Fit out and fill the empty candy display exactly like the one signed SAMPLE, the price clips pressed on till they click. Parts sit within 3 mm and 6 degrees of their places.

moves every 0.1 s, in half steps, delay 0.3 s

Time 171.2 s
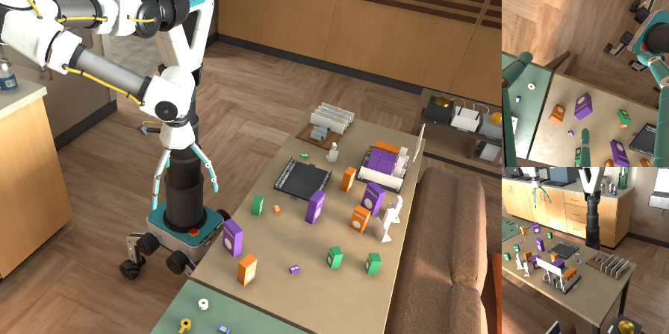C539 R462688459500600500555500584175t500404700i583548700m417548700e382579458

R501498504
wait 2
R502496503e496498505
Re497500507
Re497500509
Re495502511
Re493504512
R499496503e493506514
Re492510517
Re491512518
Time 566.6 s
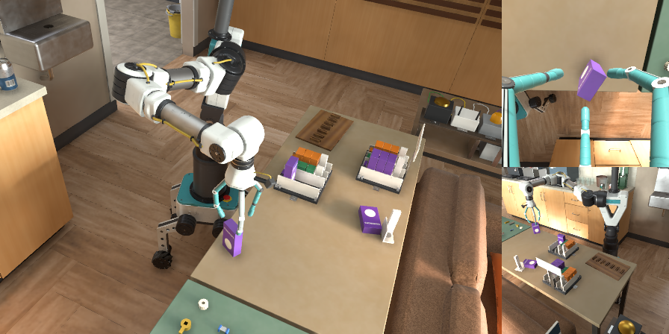C539 R503718457500600499419500441078t500454699i539523699m461522700e427641507

hold
hold
hold
Rt500503500i498499500m503499500
Rt500508500i493496500m507496500
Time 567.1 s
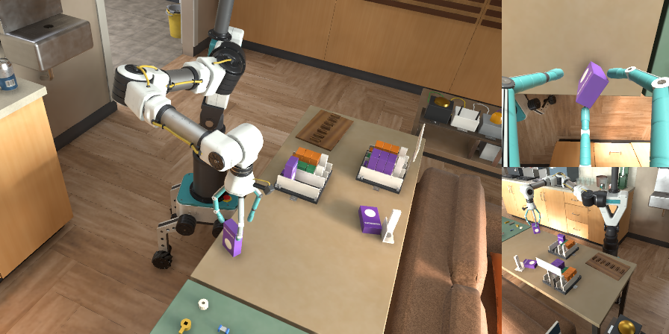C539 R503722457501600499419500441078t500454699i539523699m461522700e427641507

Rt500512500i490494500m510494500
Rt500512500i490494500m511494500
Rt500512500i500501500m500501500
Rt500501500i497500500m503500499
Rt500502499i490496498m510496498
Rt500507497i481490496m519490496
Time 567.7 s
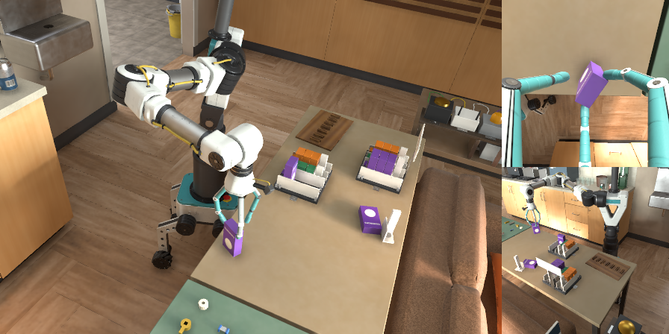C539 R503722457501600499419500441059t500468699i534518700m467517700e427641507

Rt500516495i473486493m527486493
Rt500513496i473488493m527488492
Rm526491493
hold
R498494502m526494493
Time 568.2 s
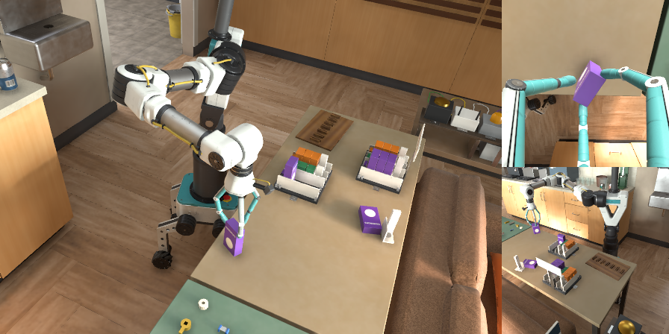C539 R503722457501600499419500441044t500483695i533511699m468510699e427641507

R498478502
R498456502500504500500
R498416502498512500500e504486502
R500380502498522500500
R500350504498530500500
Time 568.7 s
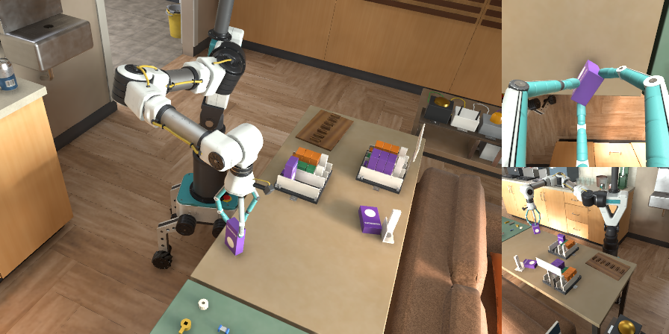C539 R503721457501600499419500441043t500484695i533511699m468510699e427641508

R505336510496536500500
R524350538496540498500i473494493
R549376568496542498500m527495493
R576418599496544498500
R594454621496546500500e537462492
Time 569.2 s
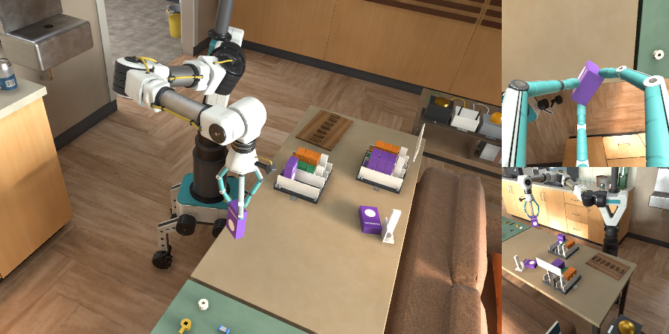C539 R503697457500600498411499455043t500484695i533511699m468510699e429632510

R604480632496548498500t500502500
R606494638496548498500
R608498640496548496500
R607498642496548496500
R609498642498548496500
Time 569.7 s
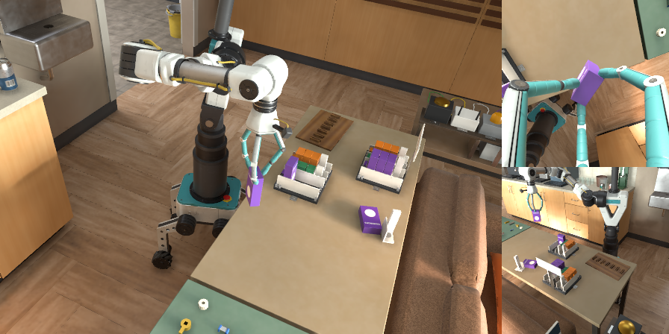C539 R519684476500600494401499484043t500483695i533511699m468510699e436623509

R607498642498548496500
R607498642498546496500
R606502640497544494500m527496493e619424508
R604514636497542494500e626422518
R597534627497538494500e631448505
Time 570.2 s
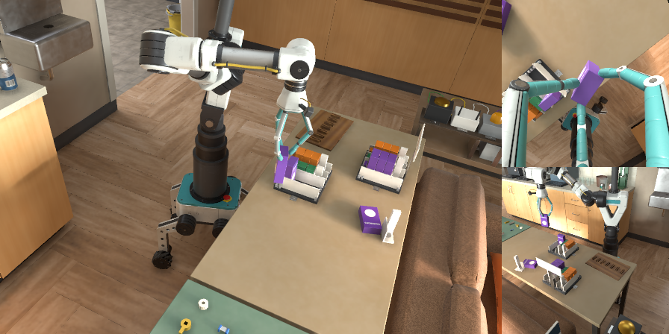C539 R540684503499600491401500515043t500483695i533511699m468510699e454612507

R572572597498530496500e615484487
R544604562500520496500e590514473
R519606530
R505586512
R501552506
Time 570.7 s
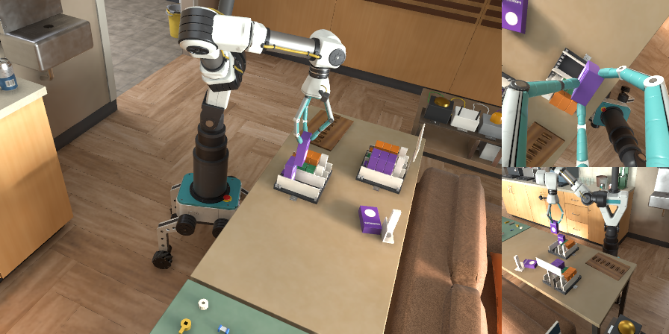C539 R558691526498599488408502539043t500484695i533511699m469510699e477601508

Ri473495493
hold
R498500502
hold
hold
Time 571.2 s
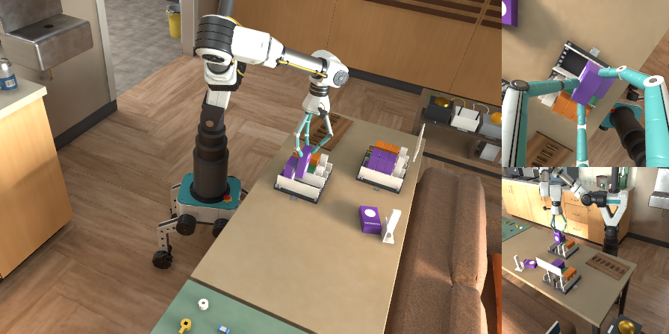C539 R560705528499599489409503542043t500484695i533511699m469510699e482604505

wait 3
R496496502
hold
hold
Ri472495493
hold
hold
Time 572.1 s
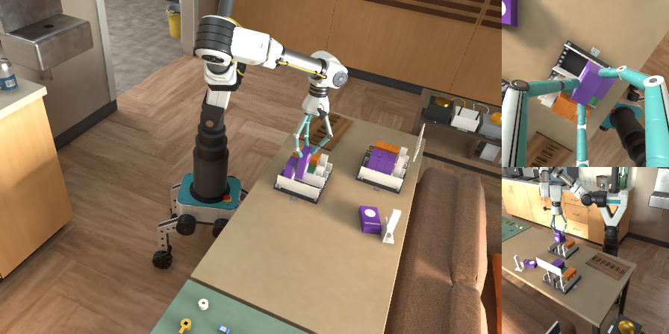C539 R560705528499599489409504542043t500484695i533511699m468510699e482604505

R495504507498502500500
R491512511496502500500m527496494
R489516513
R491514511
R497510510
R499506512m528496493
R501502512
R501500508t500502499
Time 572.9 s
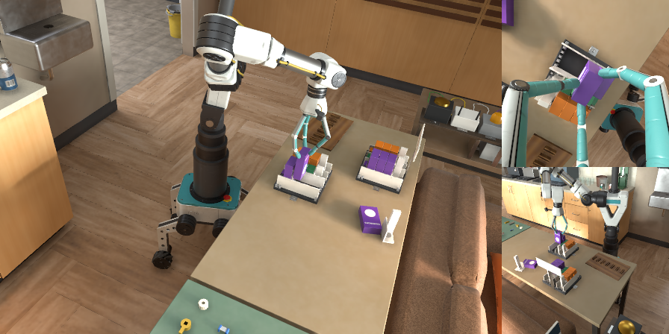C539 R558707529498599487410504543043t500484695i532511699m468510699e483603506

R498502504502500498500
R496504498504500498500
R493510493508500495500
R491516487512500495500i472496493
R488526485513500493500
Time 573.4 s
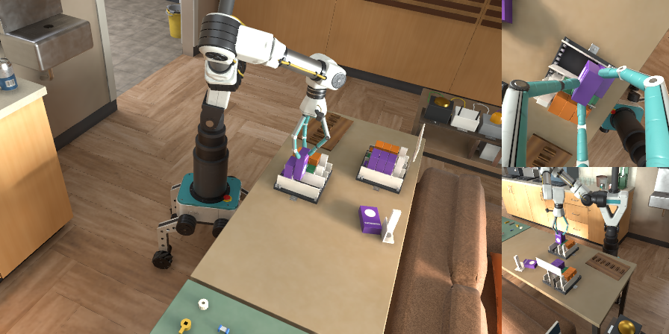C539 R559709531499599488410504543043t500484695i533511699m469511699e484603506

R491534487513500493500
R491538491
R494538497
R494534501
R496526502
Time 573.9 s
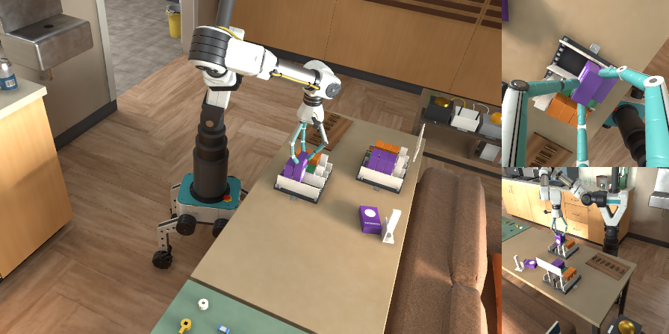C539 R558713529502600494410504543043t500484695i532511699m468511699e478610501

R496518502m528496493
R498510502t500501500i480494496m519495496
Ri493499499m507499499
Rt500499500i500501500m500501500
Rt500499500i501501500m499501500
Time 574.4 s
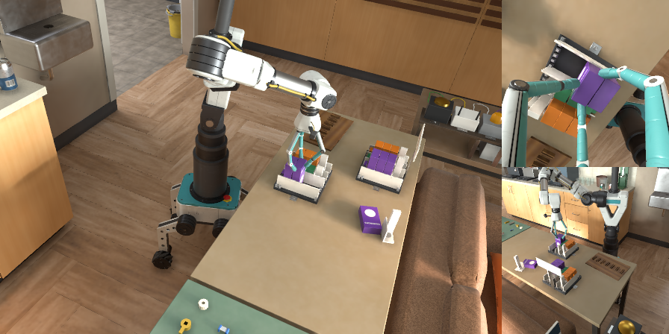C539 R557720528503600496410504543043t500484695i533511699m468511699e478614498

Rt500498500i501501500m499501500
Rt500497500i501501500m498502500
Rt500491501i503504500m496504500
Rt500481503i507511500m492509500
R498496502t500480503m495509500
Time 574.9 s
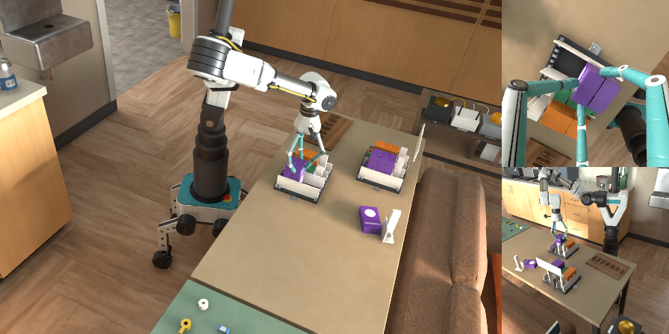C539 R557720528503600496410504543048t500482695i536512699m466511699e478614498

Rt500486502i502506500m499506500
Rt500493501i498501500
Rt500497501i496499501
Rm501500501
hold
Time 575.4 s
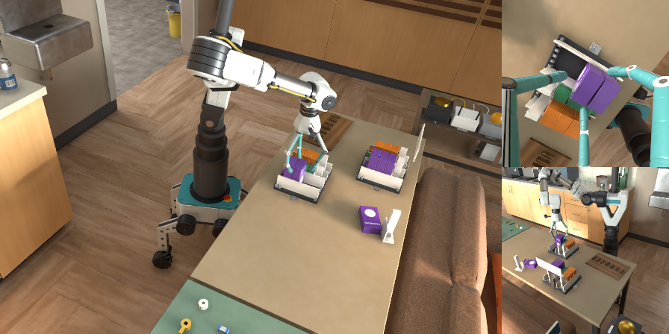C539 R557720528503600496410504543076t500459699i541523699m461522699e478614498

hold
hold
R498480504
R504466500500502500500t500498500i502501500m499501500
R526454481504516500500
R556460456508534499500t500498500
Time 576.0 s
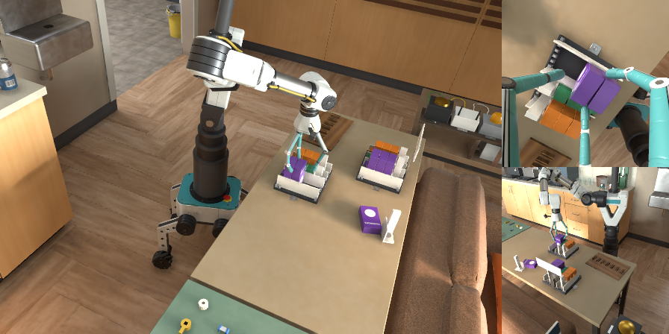C539 R557720528503600496410504543075t500456699i538522700m462522700e478614498

R590482431512554501500m499501500
R612506413514566501500
R623524401514574503500
R628532397514580503500
R628536397515584505500
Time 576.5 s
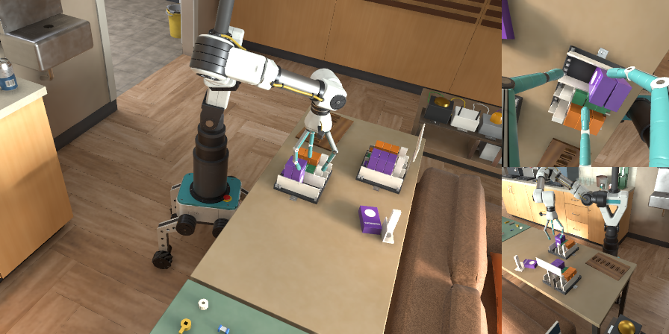C539 R568714520502600501422501563078t500454699i540523700m461523700e484614498

R630536397515586507500
R630536397513584507500
R629538399513580507500
R623544403511572507500
R610552415511564507500
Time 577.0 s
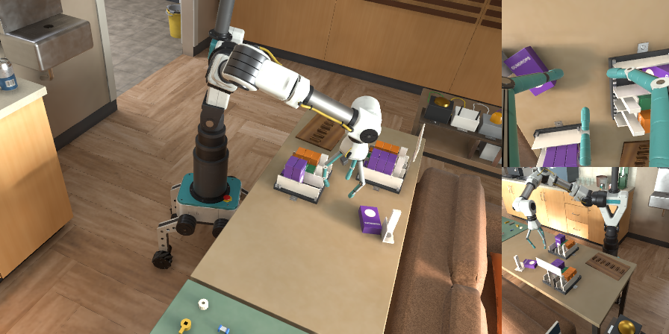C539 R593721500500599511466490594079t500454699i540523700m460523700e508619498

R576556440507548505500
R545554467504530502500
R517536488
R504518500500506498500
R498506502
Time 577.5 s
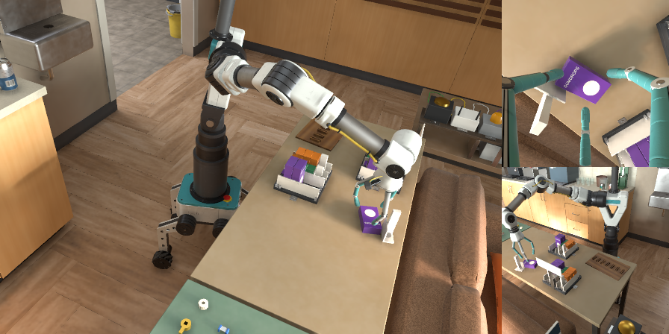C539 R612732485500598518506483598079t500454699i540523700m460523700e530630501

hold
hold
hold
R496502502
R496508502
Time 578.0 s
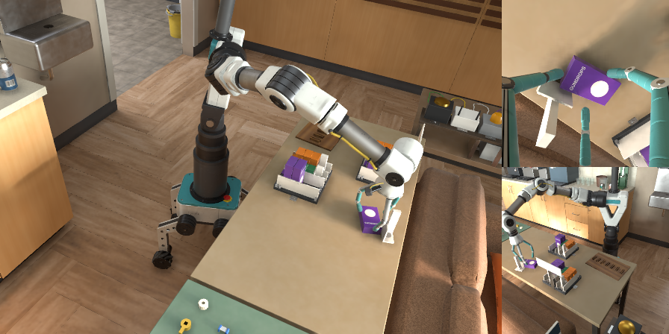C539 R613734485501598518509482598079t500454699i540523700m460523700e531631500

R496518502
R496526502
R496530502
R496530502
R498520502500502500500
hold
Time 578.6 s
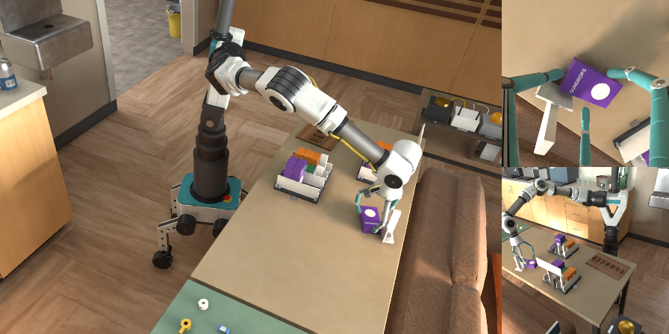C539 R613737485501598518508482598079t500454699i540523700m460523700e532633500

hold
hold
hold
Rt500506500i495497500m505497500
Rt500511500i490495500m510494500
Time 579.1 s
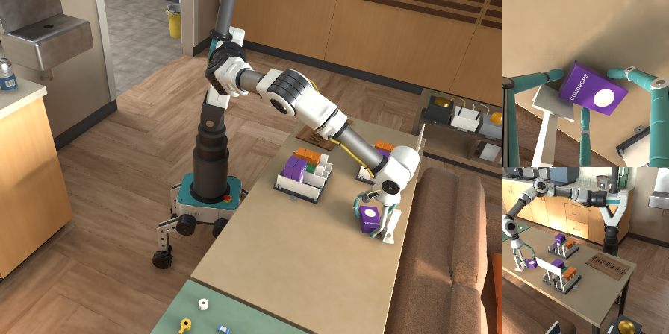C539 R613741485501598518509482598079t500454699i540523700m460523700e532634500

Rt500506500i495498500m505497500
Rt500505499i492496498m507496498
Rt500511498i484490496m516491496
Rt500519496i475485493m525486493
R496492502t500519496m525487494
R492488503t500515496i475489493m525488493
R486480503i474489494
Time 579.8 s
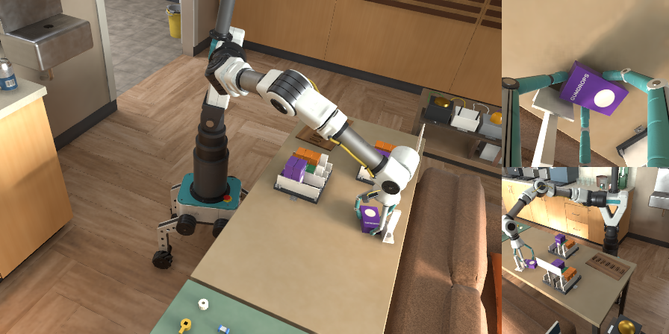C539 R613741485501598518509482598060t500465699i533517699m467517699e532634500

R478470504t500513497i474489493m525488493
R474460503498500502500i474489493
R476452498492502505500m526489493
R465448487483506512500
R441444470466510523500i473490493
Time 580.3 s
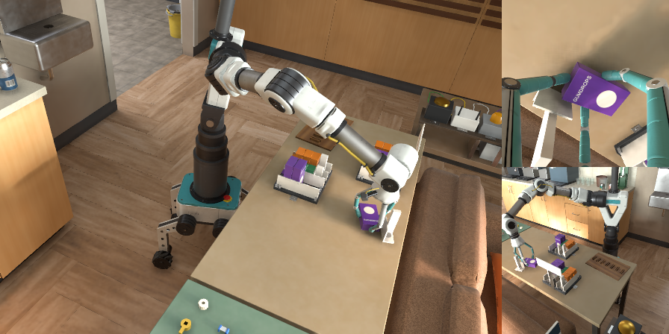C539 R611738485501598517509483598058t500467698i532517699m468517699e529632499

R417448452451516533500
R400456440437520538500e515434547
R393466434430522539500i473490493m527490493e516452539
R393474432426520540500e517474528
R395478434423520536500e522488522
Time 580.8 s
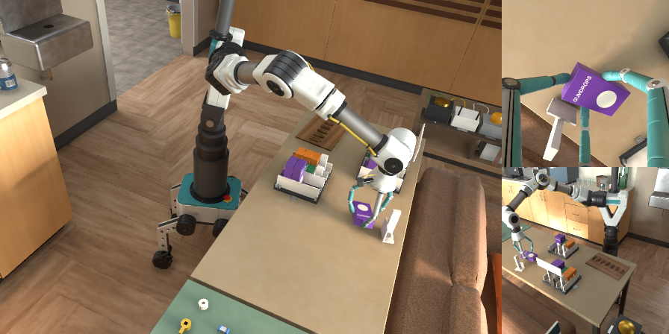C539 R599729477487599496517506598058t500468698i532518699m468518699e529619505

R399480436421518534500e525504514
R399484438419518530500t500512498i472491493m528491493e529516507
R399486436418516528500e534532499
R397488432416514526500i472492493m527491494e529544489
R393488430416510524500e526560477
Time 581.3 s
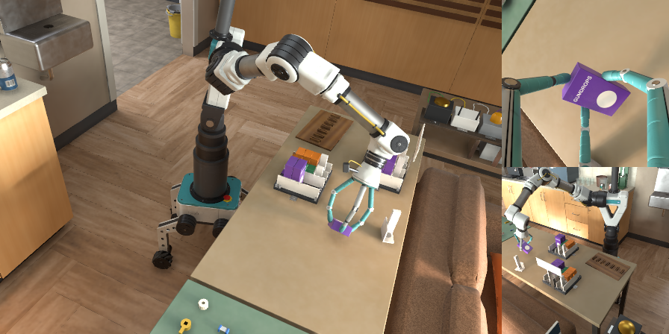C539 R577724461462580453522557579058t500468698i532518699m468518699e531615510

R388494427418508522500e519572468
R386504423420504520500e525578471
R399518432431502517500t500509498m528491493
R425530451451500511500
R455530472471500507500
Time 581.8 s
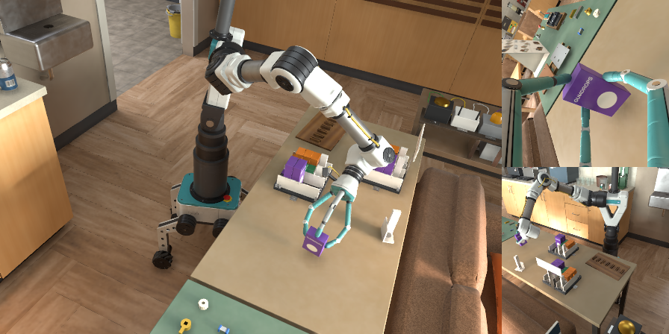C539 R555721445447538424514592536058t500469698i531520699m467519699e534624506

R477520488
Ri474491493m529492492
hold
Rt500508498i473491493
Rt500508499m528491493
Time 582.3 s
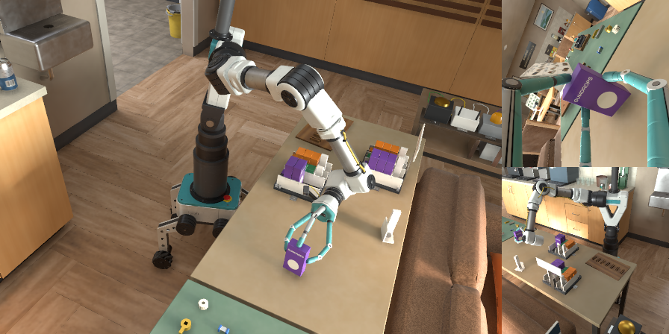C539 R546724438446517418509598515058t500469698i532520699m467520699e540633505

hold
R498500502500500498500t500507499m528492493
R496504500502500496500
R496510500i472492493
R496512500
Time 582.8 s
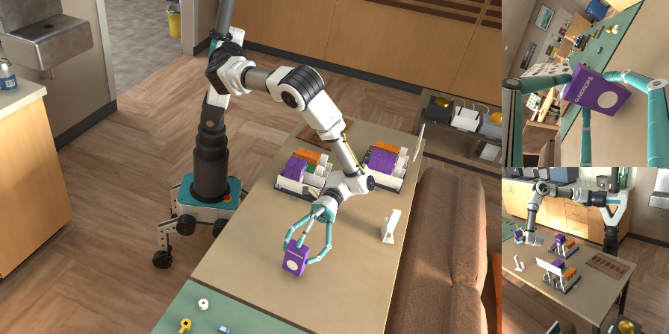C539 R545725438446517418509598515058t500469698i532520699m468520699e540633505

R496510502502500498500
R498508502
hold
Rt500506499
R498498502t500503499i486496497m515496497
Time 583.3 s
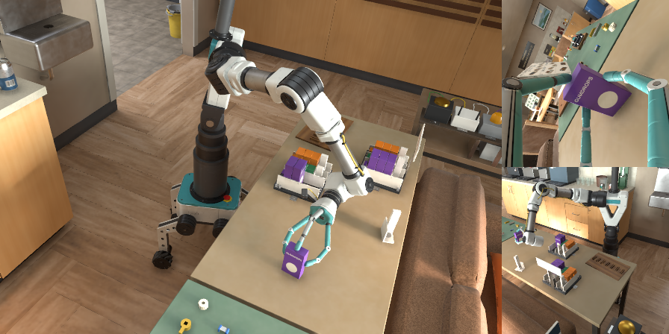C539 R545727437446519418511598516058t500469698i532520699m468520699e539634505

Rt500501500i500500501m500500501
Rt500499500i501501500m499501500
Rt500499500i501501500m499501500
Rt500498500i501501500m499501500
Rt500497500i501502500m499501500
Rt500489501i507504500m493504500
Ri506503500m494503500
Rt500492501i504501500m496501500
Ri499499500m501498500
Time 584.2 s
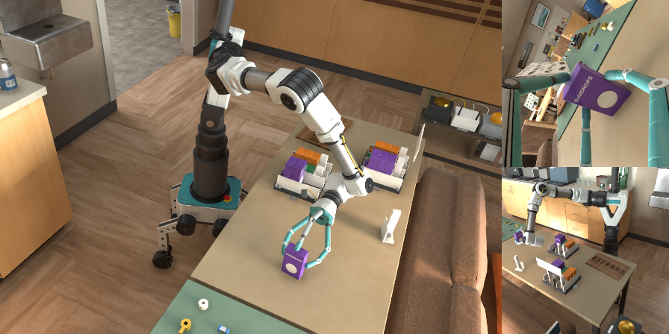C539 R545728437446520418511598516066t500465698i535522699m465522700e539635504

R501494506
R505488514i499499500m501499500
R512478523
R519470534
R519466534504500498500
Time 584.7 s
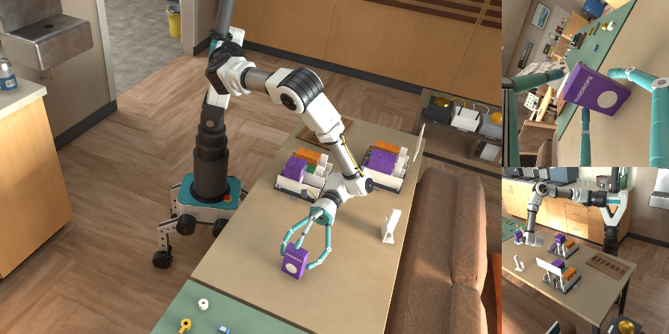C539 R545728438446520418511598516078t500455700i539523700m461523700e540635505

R513468525510500495500
R503466510521500486500
R494460497536500476500
R487454489549502467500
R484452483559500462500
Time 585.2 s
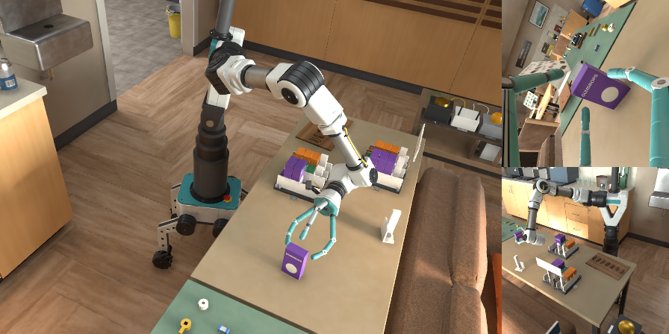C539 R549723443447523419513597519078t500455700i540523700m461523700e539631506

R482454480562500460500
R484458478566498457500
R484460476566500455500
R481462474568498455500
R481464470566498455500
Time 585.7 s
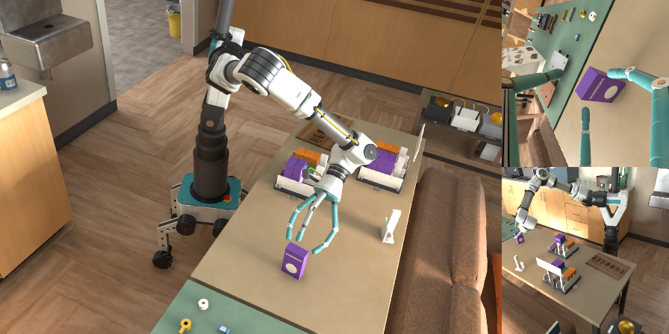C539 R547717440455559433533581549078t500455700i540523700m461523700e512620498

R479466468568498455500
R477474466566498455500
R476486464564498455500
R479500468555498462500
R484512477539500472500
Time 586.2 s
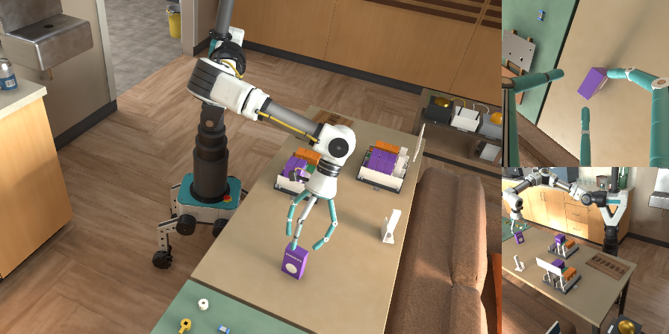C539 R544713436481594473552533579078t500455700i540523700m461523700e476628491

R491516489524500484500
R496512498513500491500
hold
hold
hold
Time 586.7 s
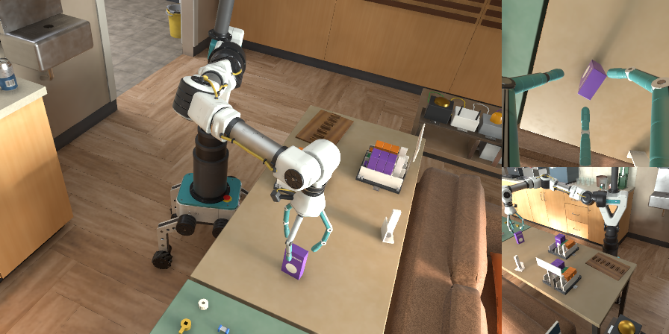C539 R543715433499600499555501584078t500455700i540523700m461523700e471638488

hold
R496510502
R496522504
R496532504
R498532504
R498524504
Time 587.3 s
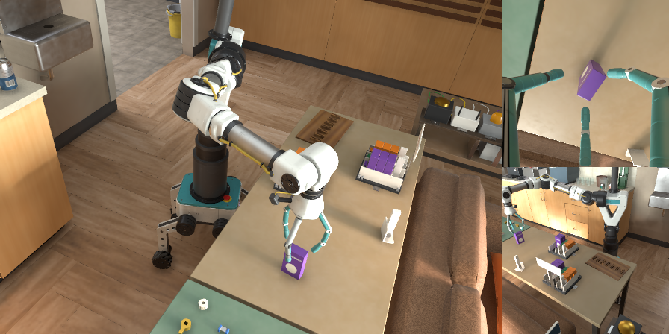C539 R543717434500600500555500584078t500455700i540523700m461523700e470638488

hold
hold
hold
hold
Rt500503500i498499500m502498500
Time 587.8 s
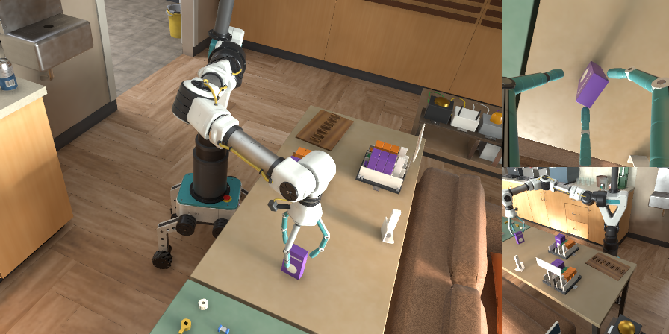C539 R543722434500600500555500584078t500455700i540523700m461523700e470639488

Rt500508500i493496500m507496500
Rt500512500i490494500m510494500
Rt500512500i490494500m511494500
Rt500512500i500501500m500501500
Rt500501499i496499499m504499499
Rt500503498i488495497m512495497
Rt500509497i479489495m521489495
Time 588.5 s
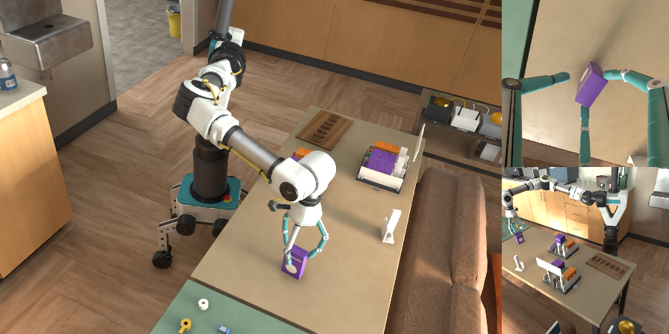C539 R543722434500600500555500584058t500469700i534518700m467517700e470639488

Rt500516496i473486493m527486493
Rm526489493
R498496502t500505498
Rt500502499
R498492504
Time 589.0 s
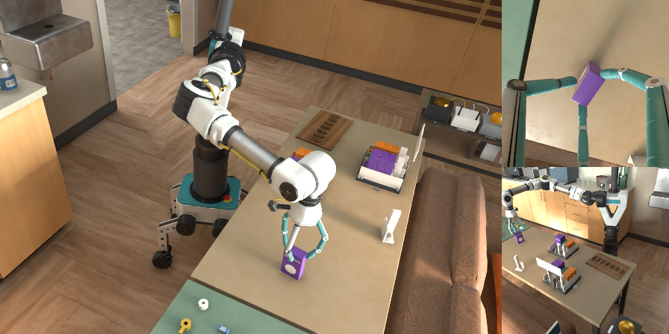C539 R543722434500600500555500584044t500483696i533511699m468510699e470639488

R499480510498496500500
R502464522498488500500i474494493
R512446557498470500500
R522436596496448500500m526494493
R531440634496426502500i474494494e474470517
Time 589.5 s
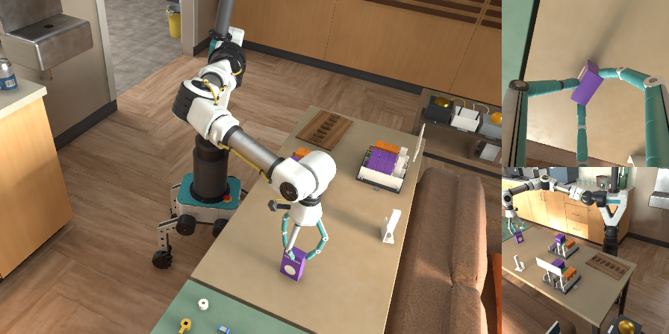C539 R543721434500600500554500584044t500483695i533510699m468510699e470638488

R538448657494410503500e477478514
R541458667494398505500e485490508
R541464671494392505500m526495494
R539464671497390506500
R539466673497388506500
